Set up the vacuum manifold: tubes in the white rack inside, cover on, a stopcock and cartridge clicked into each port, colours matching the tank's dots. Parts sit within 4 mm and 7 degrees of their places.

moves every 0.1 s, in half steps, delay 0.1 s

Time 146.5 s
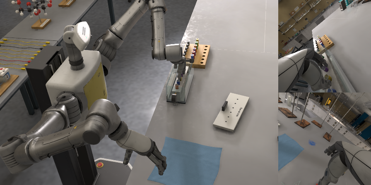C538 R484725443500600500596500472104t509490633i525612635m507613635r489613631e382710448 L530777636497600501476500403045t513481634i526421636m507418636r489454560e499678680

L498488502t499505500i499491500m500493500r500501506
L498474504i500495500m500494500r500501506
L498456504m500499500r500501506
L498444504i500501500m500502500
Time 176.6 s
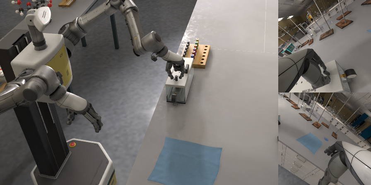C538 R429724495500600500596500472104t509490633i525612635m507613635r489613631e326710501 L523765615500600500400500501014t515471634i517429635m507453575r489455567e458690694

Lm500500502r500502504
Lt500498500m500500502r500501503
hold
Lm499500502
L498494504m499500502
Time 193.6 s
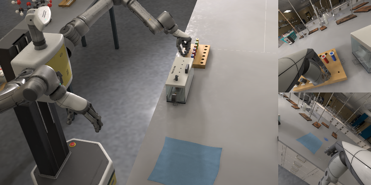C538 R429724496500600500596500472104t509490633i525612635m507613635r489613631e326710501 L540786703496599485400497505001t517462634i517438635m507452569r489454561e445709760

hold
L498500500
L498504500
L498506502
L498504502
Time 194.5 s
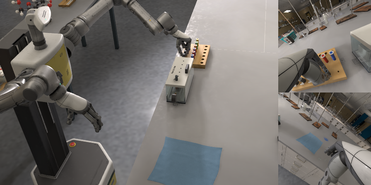C538 R429724496500600500596500472104t509490633i525612635m507613635r489613631e326710501 L540787703496599485400497505001t517462634i517438635m507452569r489454561e446709760

L500496502t500501500i500501500
Li500499500
hold
Lt500501500i500499500
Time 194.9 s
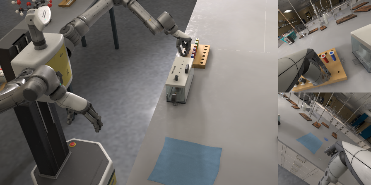C538 R429724496500600500596500472104t509490633i525612635m507613635r489613631e326710501 L541787703496599485400497505003t516463634i517437636m507452569r489454561e446709760

Li500498500
Lt499505500i499495500
L498496502i499494500m500501505r500502505
L498480502m500500505r500502507
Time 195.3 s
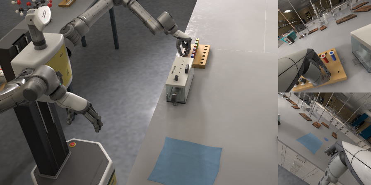C538 R429724496500600500596500472104t509490633i525612635m507613635r489613631e326710501 L541786703496599485400497505009t516467634i517433636m507452570r489455562e446709760

L497462506m500499505r500502507
L502452516510500497500m500499504r500501505
L505460529519500496500m500500502
L507494531521502494500m500500502r500500502e505492488
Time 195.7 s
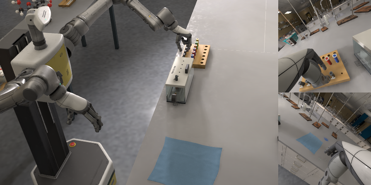C538 R428724496500600500596500472104t509490633i525612635m507613635r489613631e326710501 L541778706498600492400498505012t515468634i516430636m507452576r489457570e444706760

L507526527517500496500m500500502
L504538517510500497500
L501532508m500500502
L498518504
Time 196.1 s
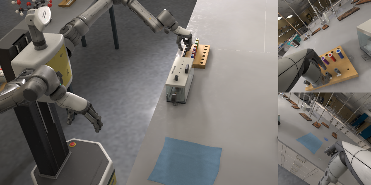C538 R429724496500600500596500472104t509490633i525612635m507613635r489613631e326710501 L543785710500600500400500506012t515469634i516430636m507452578r489457571e445708759

Lm500501501
Lm500501501
L498500500
Lm500501501
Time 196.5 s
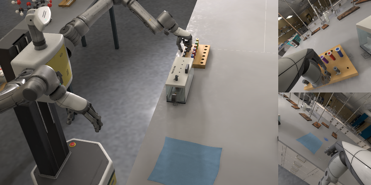C538 R428724496500600500596500472104t509490633i525612635m507613635r489613631e326710501 L543785710500600500400500506011t515469634i516430636m507453579r489457571e445708759

hold
L498498502
hold
Lt500499500i500503500
L498500502t501496500i501506500
L498502502
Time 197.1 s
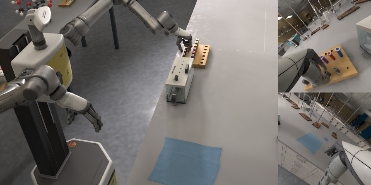C538 R429724496500600500596500472104t509490633i525612635m507613635r489613631e326710501 L543786710500600500400500506010t515468634i517431636m507453580r489457571e445708759

Lt501496500i501506500
Lt500496500i500506500
Li500506500
Lt500498499i500504498
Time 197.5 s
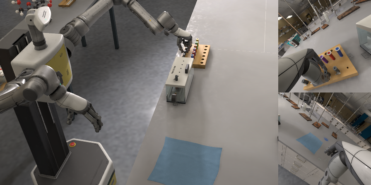C538 R429724496500600500596500472104t509490633i525612635m507613635r489613631e326710501 L543786710500600500400500506003t516464634i517437636m507453580r489457571e445708759

Lt501492497i502509496m500500498r500500498
Lt501486495i503514494m500500496r500500497
Lt501484495i502515495
Lt501485495m500500497r500500497
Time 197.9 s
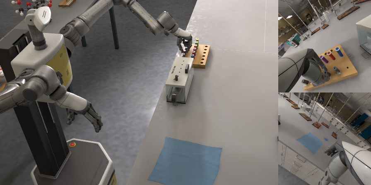C538 R429724496500600500596500472104t509490633i525612635m507613635r489613631e326710501 L543786710500600500400500506002t516464634i518439635m507453578r489457569e445708759

L498496500t501482494i503519493m500500497r500500497
L498480500t503471488i506530485m500500497r500500497
L496458498t504465483i508535480m500500497r500499497
L493430487t504463482i507536479m500500497r500499497
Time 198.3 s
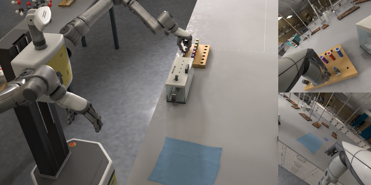C538 R429724496500600500596500472104t509490633i525612635m507613635r489613631e326710501 L543785710500600500400500506000t516463634i518439636m507453574r489457566e445708759

L493412473t504463482m500500497r500499497e496464483
L489406455t504463482m500500497r500499497e501458472
L487408436t504463482i507536479m500499497e506458464
L482418422500498502500t504463482r500499499e511462457
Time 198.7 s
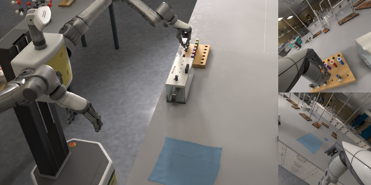C538 R428724496500600500596500472104t509490633i525612635m507613635r489613631e326710501 L541768704500600500400500506000t516462634i518440635m507453570r489455562e443701757

L481428414t504463482r500498499e515464449
L479440407500498500500t504463482m500499499e518466444
L478446403t504463482e521468438
L476456399500498500500t504463482e521470432
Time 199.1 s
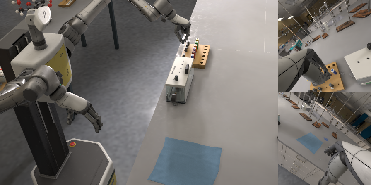C538 R429724496500600500596500472104t509490633i525612635m507613635r489613631e326710501 L537752684500600500400500504000t516462634i518440635m507452568r489453560e446691745

L477462397t504463482e522472426
L477470395500498500500t504463482e522476422
L477478393500498500500t504463482e522480420
L477486393t504463482e521484414
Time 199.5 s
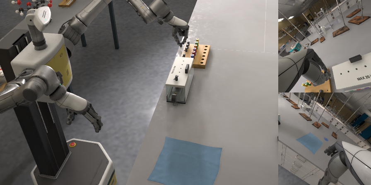C538 R428724495500600500596500472104t509490633i525612635m507613635r489613631e326710501 L533744661500600500400500503001t516462634i518440635m507451568r489453560e450686730

L475494393500498500500t504463482e519490412
L477508393t504463482e519498412
L477522397t504463482e519502412
L479542411498498500500t504463482
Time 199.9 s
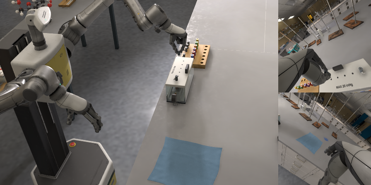C538 R428725495500600500596500472104t509490633i525612635m507613635r489613631e326710501 L528745637500600501400500501001t516462634i518440635m507451568r489453560e454684711

L483556430t504463482
L490556461t504463482
L495546485t504463482
L498526500t504463482
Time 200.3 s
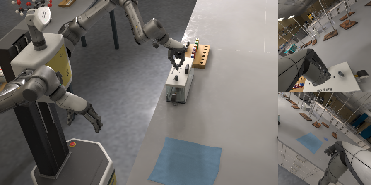C538 R429725495500600500596500472104t509490633i525612635m507613635r489613631e326710501 L525755624500600500400500500001t516462634i518440635m507451568r489453560e456687703

Lt504463482
Lt504463482
Lt504463482
L498498504t504463482
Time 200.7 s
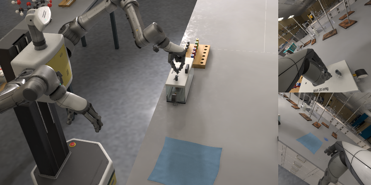C538 R428724496500600500596500472104t509490633i525612635m507613635r489613631e326710501 L525758624500600500400500500001t516462634i518440635m507451568r489453560e458689703

Lt504463482
Lt504463482
Lt504463482
Lt504463482
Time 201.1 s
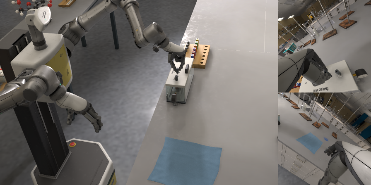C538 R428725495500600500596500472104t509490633i525612635m507613635r489613631e326710501 L525758624500600500400500500001t516462634i518440635m507451568r489453560e458689703

Lt504463482
Lt504463482
L500498504t504463482
Lt504463482
Lt504463482
L498498504t504463482
Lt504463482
L500502504t504463482
L502508504t504463482
L504512504t504463482
L502512504t504463482
